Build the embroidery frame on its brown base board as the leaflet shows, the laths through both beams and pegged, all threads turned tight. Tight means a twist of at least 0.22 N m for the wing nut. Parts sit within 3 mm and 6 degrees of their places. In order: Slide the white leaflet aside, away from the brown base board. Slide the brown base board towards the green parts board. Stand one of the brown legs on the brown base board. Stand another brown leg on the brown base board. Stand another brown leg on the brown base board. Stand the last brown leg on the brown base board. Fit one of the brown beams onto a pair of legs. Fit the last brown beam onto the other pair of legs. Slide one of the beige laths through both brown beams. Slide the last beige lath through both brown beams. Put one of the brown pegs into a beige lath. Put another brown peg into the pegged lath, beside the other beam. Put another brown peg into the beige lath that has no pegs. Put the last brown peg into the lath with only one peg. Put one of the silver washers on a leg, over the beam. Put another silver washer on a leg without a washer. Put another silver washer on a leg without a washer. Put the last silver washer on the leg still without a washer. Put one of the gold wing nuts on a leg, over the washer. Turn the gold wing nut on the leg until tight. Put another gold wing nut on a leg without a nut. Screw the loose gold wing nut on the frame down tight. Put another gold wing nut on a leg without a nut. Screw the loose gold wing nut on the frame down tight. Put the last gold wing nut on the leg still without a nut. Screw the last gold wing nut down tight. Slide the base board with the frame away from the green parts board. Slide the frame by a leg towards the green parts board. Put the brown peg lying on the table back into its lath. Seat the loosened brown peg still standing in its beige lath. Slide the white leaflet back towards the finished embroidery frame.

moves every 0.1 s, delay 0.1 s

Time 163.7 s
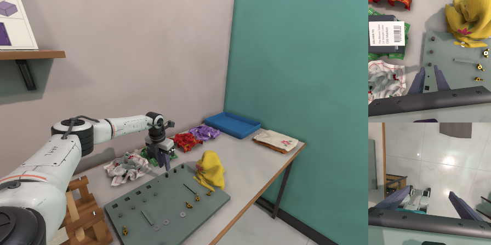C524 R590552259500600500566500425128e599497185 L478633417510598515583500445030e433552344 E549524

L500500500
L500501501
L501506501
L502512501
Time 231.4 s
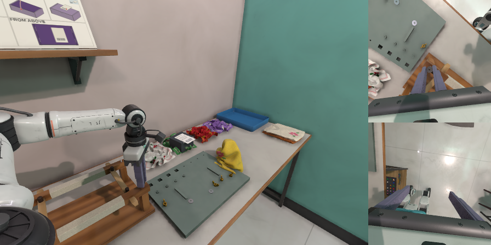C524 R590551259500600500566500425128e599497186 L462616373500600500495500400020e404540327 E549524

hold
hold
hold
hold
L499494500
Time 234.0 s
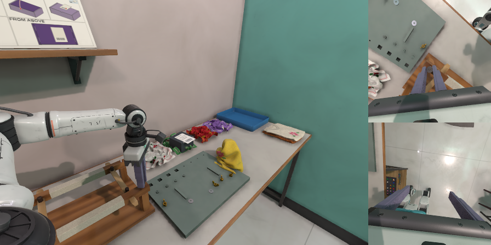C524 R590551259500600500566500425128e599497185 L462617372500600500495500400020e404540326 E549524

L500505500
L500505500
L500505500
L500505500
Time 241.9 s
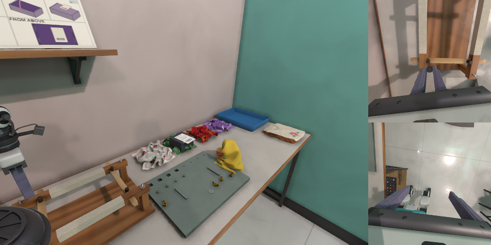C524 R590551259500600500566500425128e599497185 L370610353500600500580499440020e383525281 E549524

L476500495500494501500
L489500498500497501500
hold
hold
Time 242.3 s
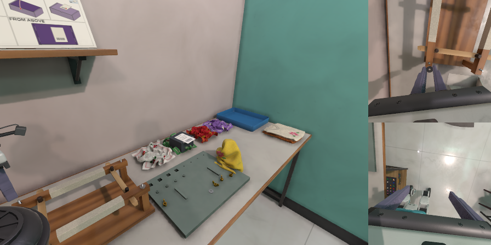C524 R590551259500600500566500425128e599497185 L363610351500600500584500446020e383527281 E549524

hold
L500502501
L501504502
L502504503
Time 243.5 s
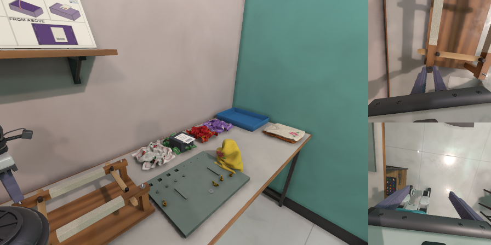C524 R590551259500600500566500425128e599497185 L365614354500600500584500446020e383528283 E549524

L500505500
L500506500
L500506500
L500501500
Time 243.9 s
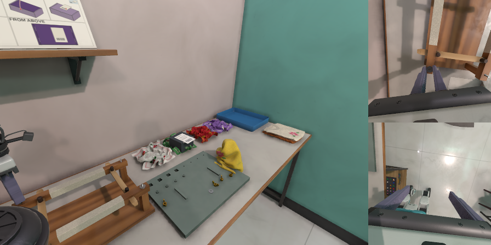C524 R590551259500600500566500425128e599497186 L364616354499600500584501446020e382529284 E549524

hold
hold
hold
hold
hold
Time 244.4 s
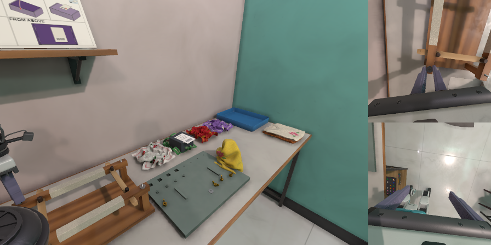C524 R590551259500600500566500425128e599497186 L365616354500600500584500446020e383529284 E549524

hold
L499500499
L499498499
L500499499
L500502499
L500505500
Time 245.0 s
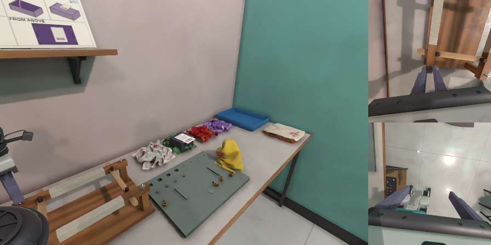C524 R590551259500600500566500425128e599497185 L364616353500600500584500446020e383528283 E549524

L500505501
L500505500
L500505500
L500505500
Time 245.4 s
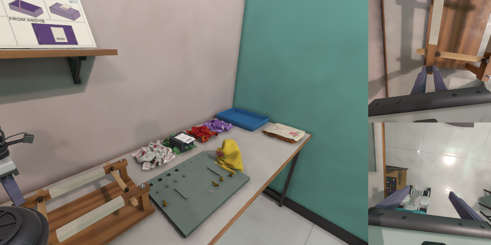C524 R590551259500600500566500425128e599497185 L364618353500600500584500446020e383529284 E549524

L500505500
hold
L500501500
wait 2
L500501500500500500513
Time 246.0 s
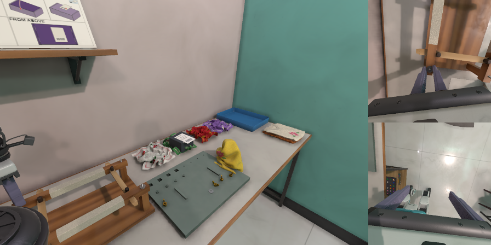C524 R590551259500600500566500425128e599497186 L364619353500600500584500446020e383530284 E549524

hold
hold
hold
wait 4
L502492501500500500503
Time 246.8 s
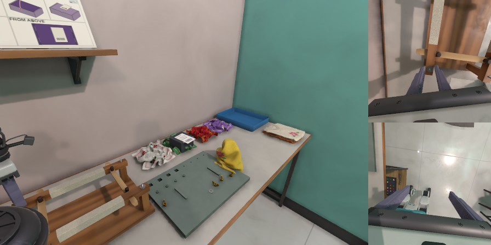C524 R590551259500600500566500425128e599497186 L364619353500600500584500446033e383530284 E549524

L506484503500501500500
L519481509500504500500
L533482516500507500500
L543489521499508500500e504497515
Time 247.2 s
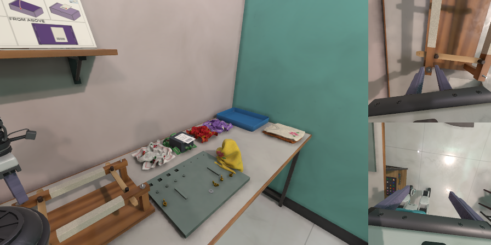C524 R590551259500600500566500425128e599497186 L368614355500600500582500443035e383527284 E549524

L547497522499509500500
L548502522500509499500
L548504523500509499500
L548505523500509500500
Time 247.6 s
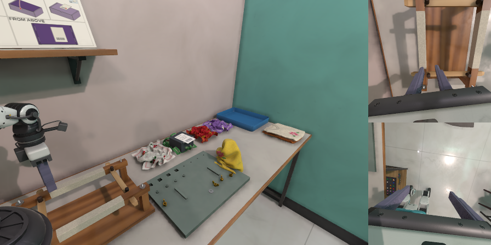C524 R590551259500600500566500425128e599497185 L391611366500600500573500432036e386526295 E549524

L548506522500509500500e509509528
L548505522500509499500e510512528
L548505523501509499500e512513529
L548505522501509500500
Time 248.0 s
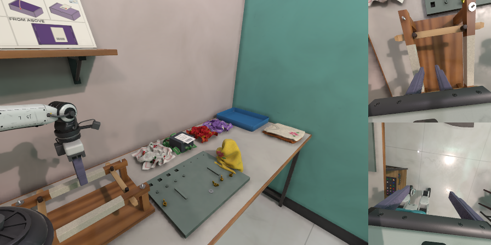C524 R590551259500600500566500425128e599497185 L413614376500600499563499422036e391531308 E549524

L548505521500509500500
L549505519500509500500
L550506517500509500500
L550505515501509500500
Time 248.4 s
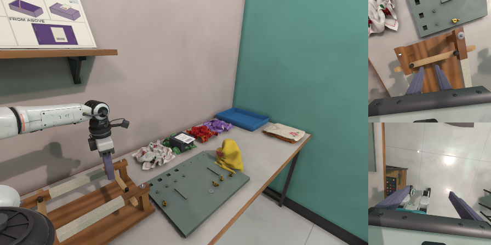C524 R590551259500600500566500425128e599497185 L434616385500600499551500414036e400538322 E549524

L551505513501510499500
L552505511500510499500
L552505509500509500500
L552505506501509500500
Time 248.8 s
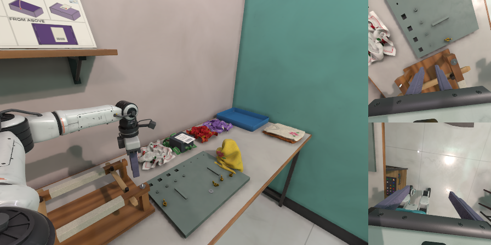C524 R590551259500600500566500425128e599497186 L454618390500600499539499408036e409544331 E549524

L553505504501509500500
L553505503500509500500e535512518
L553506503500509500500e539512517
L552505503501509500500e539511514
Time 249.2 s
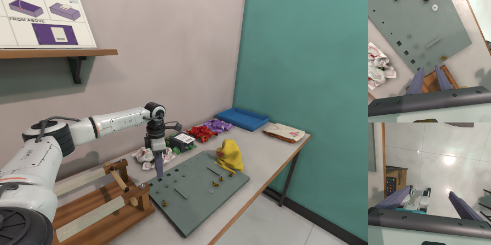C524 R590551259500600500566500425128e599497185 L481620392500600499524499403036e429553342 E549524

L552506501501509500500
L553505502501509499500
L553506502500509499500
L552508502500509500500
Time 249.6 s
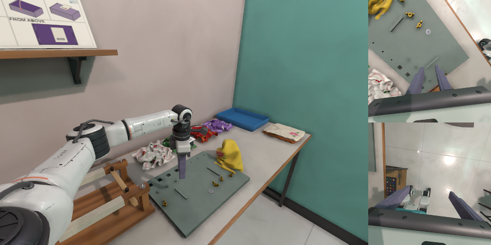C524 R590551259500600500566500425128e599497186 L501623393500600500512500401036e443556346 E549524

L551512502501509500500
L547518502501508500500
L541522502501507499500
L526521502501505499500
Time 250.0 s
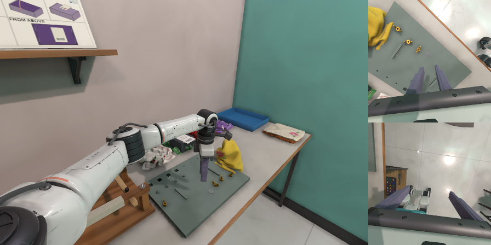C524 R590551259500600500566500425128e599497185 L526630394499600499498499400036e471560346 E549524

L511518501
L502510501
L500503501
hold
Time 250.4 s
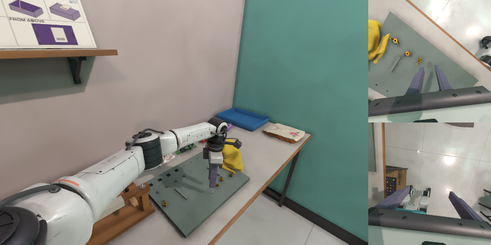C524 R590551259500600500566500425128e599497185 L531636394500600500495500400036e475561344 E549524

L500500500
L500501500
L500506500
L500513500
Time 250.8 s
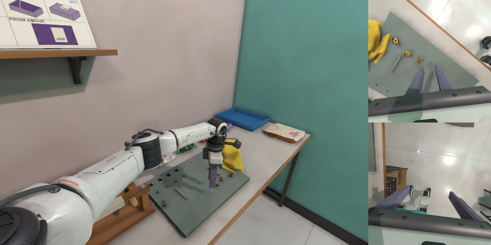C524 R590551259500600500566500425128e599497185 L531637394500600500495500400036e475562344 E549524

L499519500
L499521500
L500519501
L500515500
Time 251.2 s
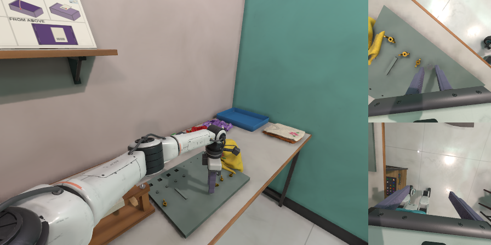C524 R590551259500600500566500425128e599497185 L531644394500600500495500400036e477565343 E549524

L500509500
L500505500
hold
hold
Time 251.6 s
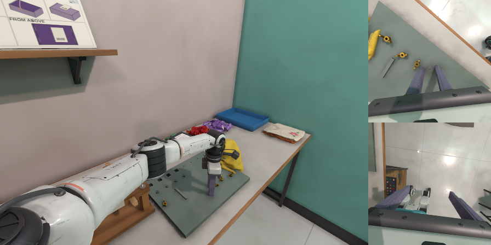C524 R590551259500600500566500425128e599497185 L531648394500600500495500400035e478566342 E549524

L500500500500500500465
hold
hold
hold
hold
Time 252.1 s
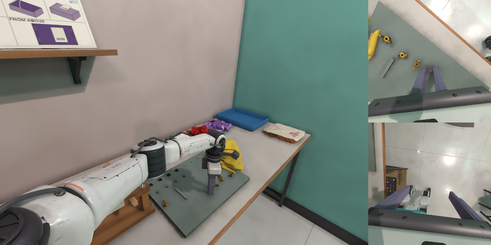C524 R590551259500600500566500425128e599497185 L531648394500600500495500400021e478566342 E549524

hold
L500493500
L499484499
L491476492500499500500
L482472483
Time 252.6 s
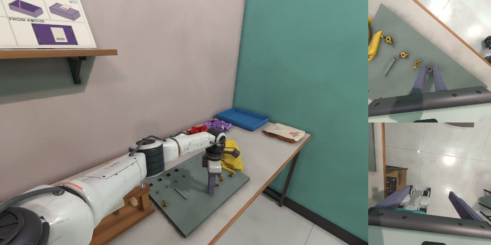C524 R590551259500600500566500425128e599497185 L530645394500600500495500400021e476565343 E549524

L474474474499498500500
L468478468499497500500
L465483466498497500500
L465486465498497500500
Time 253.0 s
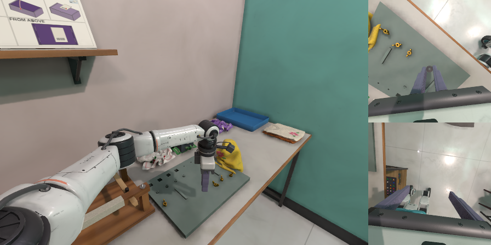C524 R590551259500600500566500425128e599497185 L520633384500600502498502400021e454562346 E549524

L464488465498497501500
L463488465498497501500
L462488467499497501500
L460488469499496500500
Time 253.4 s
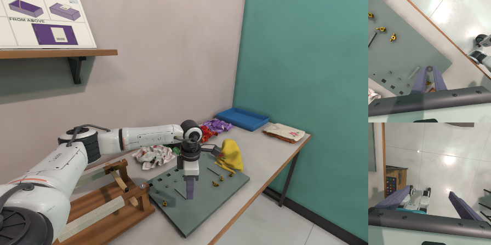C524 R590551259500600500566500425128e599497185 L504627369500600501502501400021e433557343 E549524

L458488472498496500500
L457488475498497501500
L455488479499497501500
L454488482499497500500
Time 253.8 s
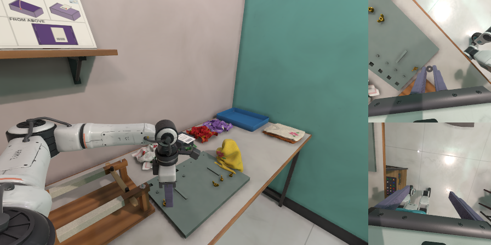C524 R590551259500600500566500425128e599497185 L484621355500600501508501400021e410545332 E549524

L453488485499497500500
L452488488499497500500e467474461
L451488490499497501500e471476459
L451488493499497501500e475478458
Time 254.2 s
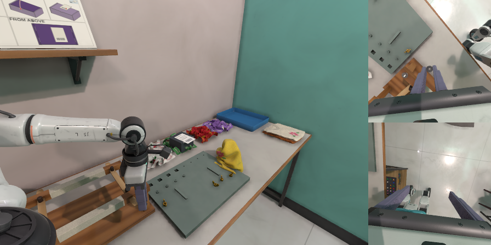C524 R590551259500600500566500425128e599497185 L463615349500600500512500401021e395532314 E549524

L451488495500497500500e479481456
L451489495500497500500
L452489494500497501500
L456489495499497501500
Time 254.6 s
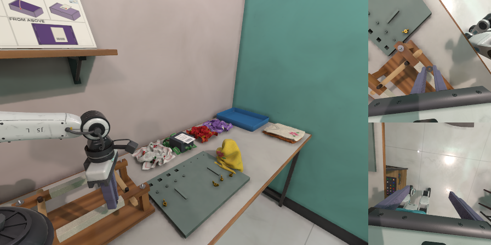C524 R590551259500600500566500425128e599497186 L441610346500600500517500401021e387524294 E549524

L467492497
L478495498500499501500
L489498499500499501500
hold
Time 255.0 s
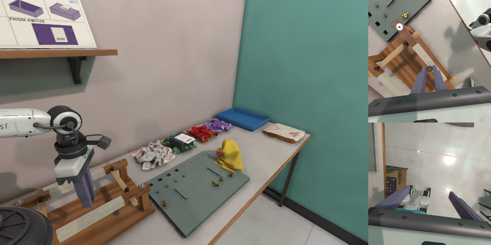C524 R590551259500600500566500425128e599497185 L428607345500600500519500402021e385522286 E549524

hold
hold
B499500500
B492500500
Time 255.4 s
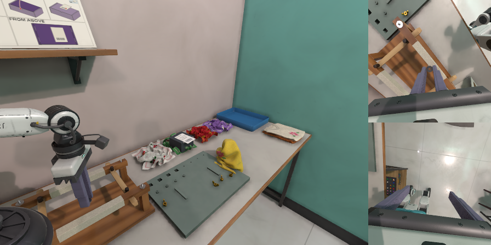C524 R590551259500600500566500425128e599497185 L428607345499600500520500402021e385522286 E549524

B479500501
B464500502
B452500503
B445500503
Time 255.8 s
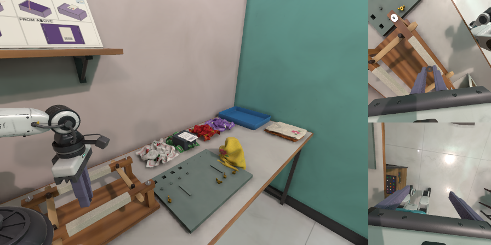C524 R590551259500600500566500425128e598497185 L428607345499600499520500402021e384522286 E549524

B443500502
B445500502
B452500502
B464500502
